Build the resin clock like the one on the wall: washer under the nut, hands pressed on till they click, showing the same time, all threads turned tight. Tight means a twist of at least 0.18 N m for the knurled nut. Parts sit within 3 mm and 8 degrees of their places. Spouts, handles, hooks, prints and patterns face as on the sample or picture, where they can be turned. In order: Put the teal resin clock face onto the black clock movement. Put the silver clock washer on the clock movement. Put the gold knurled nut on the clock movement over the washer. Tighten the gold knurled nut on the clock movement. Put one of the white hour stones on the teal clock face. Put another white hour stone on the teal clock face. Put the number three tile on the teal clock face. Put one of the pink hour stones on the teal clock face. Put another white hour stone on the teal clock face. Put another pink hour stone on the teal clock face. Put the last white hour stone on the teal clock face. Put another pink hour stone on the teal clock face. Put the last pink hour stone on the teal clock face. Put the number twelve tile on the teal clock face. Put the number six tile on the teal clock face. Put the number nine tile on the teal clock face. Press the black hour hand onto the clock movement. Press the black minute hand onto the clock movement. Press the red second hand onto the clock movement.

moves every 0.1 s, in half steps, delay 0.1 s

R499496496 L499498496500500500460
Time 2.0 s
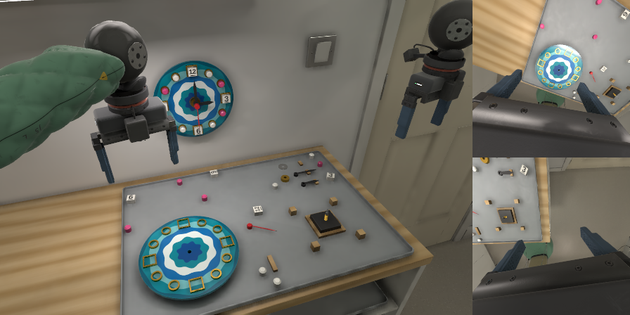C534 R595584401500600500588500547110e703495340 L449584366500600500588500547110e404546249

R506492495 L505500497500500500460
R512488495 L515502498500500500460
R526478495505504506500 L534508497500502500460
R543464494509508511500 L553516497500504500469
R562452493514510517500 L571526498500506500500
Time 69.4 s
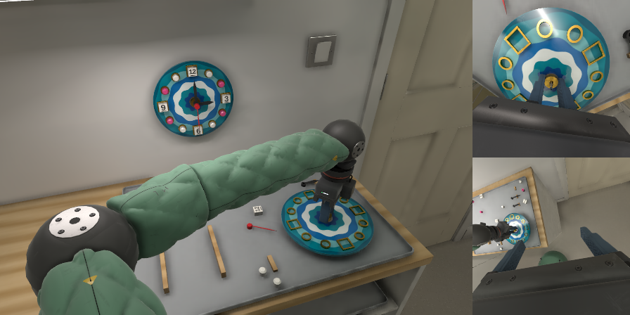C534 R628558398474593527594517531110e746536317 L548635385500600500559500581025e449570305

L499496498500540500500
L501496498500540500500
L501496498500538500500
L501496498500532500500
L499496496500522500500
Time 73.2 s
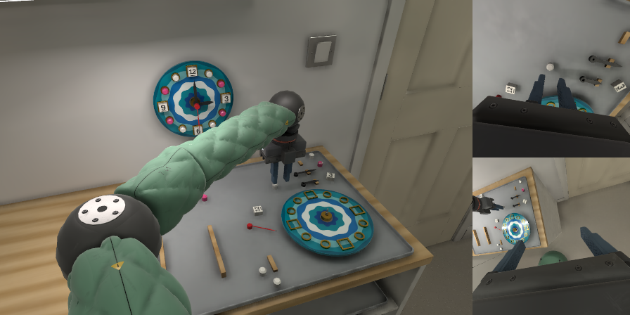C534 R628558398474593527594517531110e746536317 L521633419500600500596500529026e456570310

L491506508
hold
L499496498
hold
L499498498
L499508498
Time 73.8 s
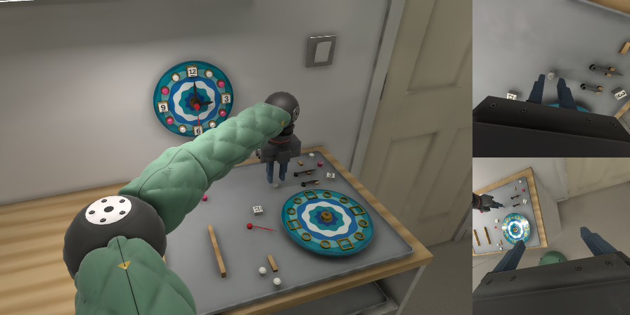C534 R628558398474593527594517531110e746536317 L520634421500600500596500529026e457570310

L498516499
L501520498
L501520498
L499516496
L499508498
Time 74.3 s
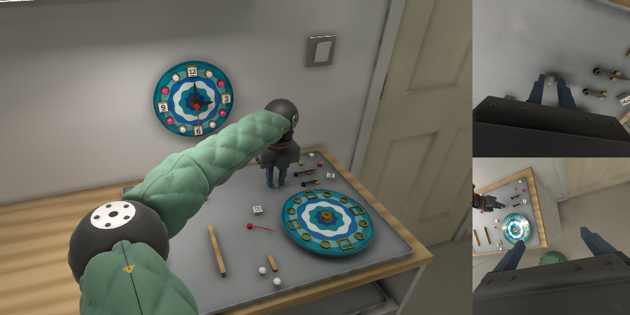C534 R628558398474593527594517531110e746536317 L520639421500600500596500529026e457573310

hold
hold
L499496496501500498474
hold
L499496498500500500500
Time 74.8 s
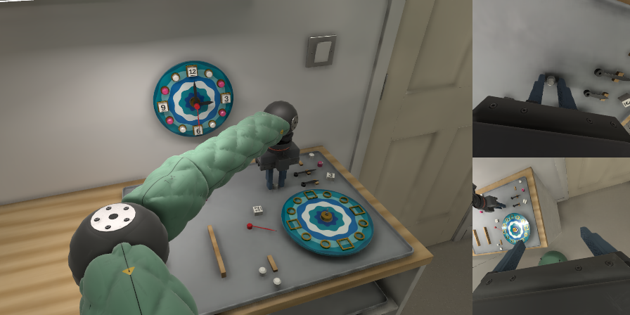C534 R628558398474593527594517531110e746536317 L520640421501600500596499529024e457574310

hold
hold
hold
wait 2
L499488496
L502476494
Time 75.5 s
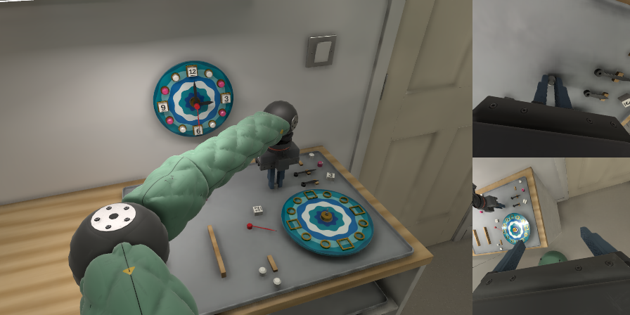C534 R628558398474593527594517531110e746536317 L520640421500600500596500529015e457574310

L509460482
L519452464
L532456441
L543468425
L542484427
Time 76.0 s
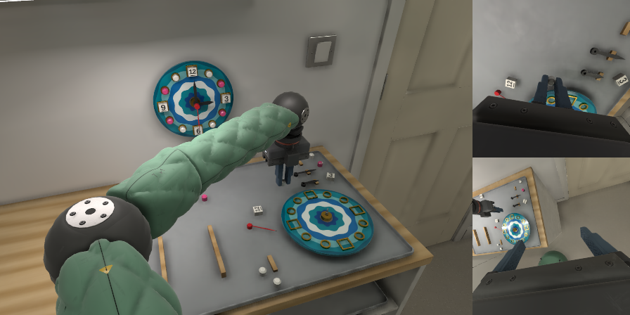C534 R628558398474593527594517531110e746536317 L527630410500600501596500529015e451568307

L537498438
L525508457
L513512477
L505508489
hold
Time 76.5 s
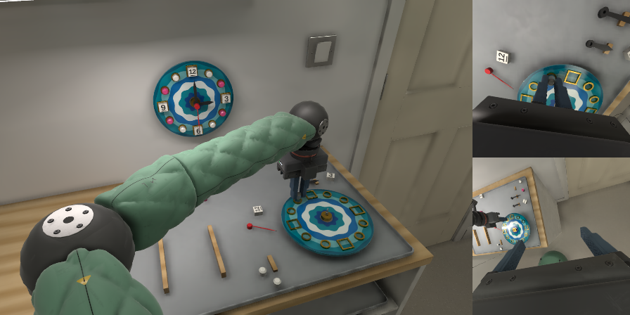C534 R628558398474593527594517531110e746536317 L533632400500600500596500529015e448569305

hold
hold
L499500498
L499504498
L499506498
L501506498
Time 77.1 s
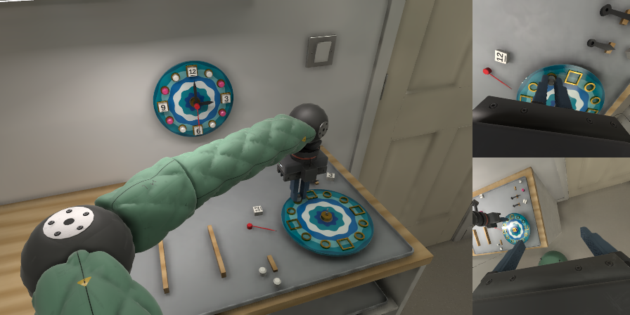C534 R628558398474593527594517531110e746536317 L532633400500600500596500529015e448570305

L501506498
L499504498
hold
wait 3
L499498496500500500510
hold
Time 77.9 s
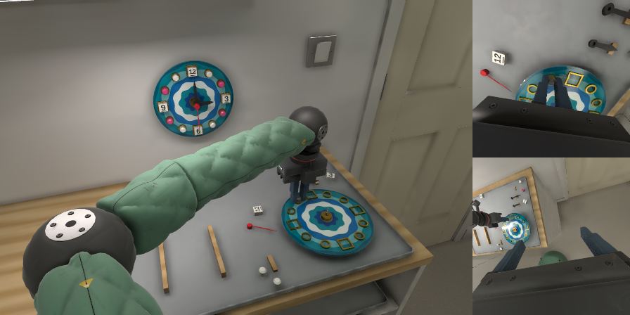C534 R628558398474593527594517531110e746536317 L532634400500600500596500529015e448570305

hold
hold
L501496498
hold
hold
L499486498
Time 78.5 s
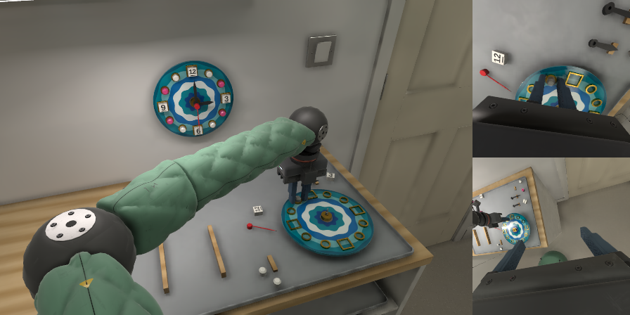C534 R628558398474593527594517531110e746536317 L533634400500600500596500529025e448570305

L498474493
L497468474
L496470451
L484478427
L473486407e444492455
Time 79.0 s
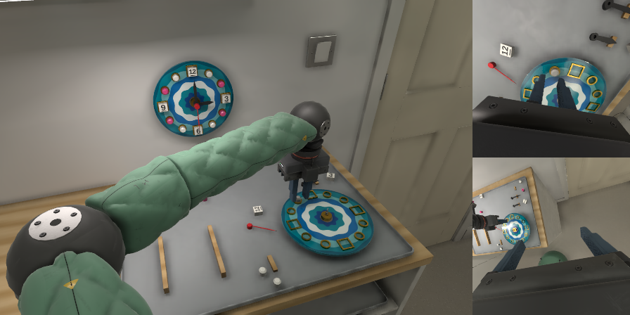C534 R628558398474593527594517531110e746536317 L532629395500600500596500529025e445568302

L467494399
L467496399
L466500401
L464502400
L463506404
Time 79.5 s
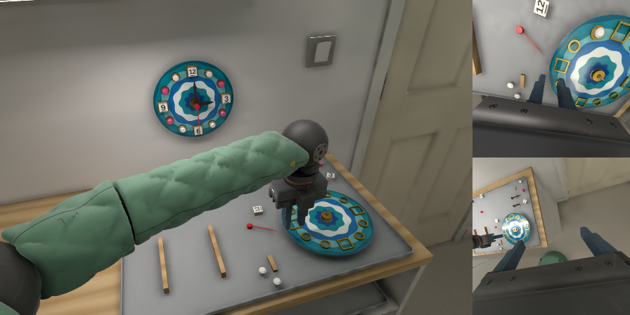C534 R628558398474593527594517531110e746536317 L524628370500600501596500529025e428566287

L461510403
L466514415
L471518427
L480518453
L489516474
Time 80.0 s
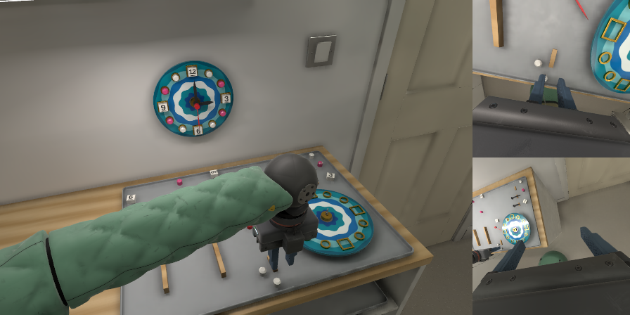C534 R628558398474593528594517531110e746536317 L514632345500600501596500529025e413569269

L495510490
hold
hold
hold
L501506496e504500507
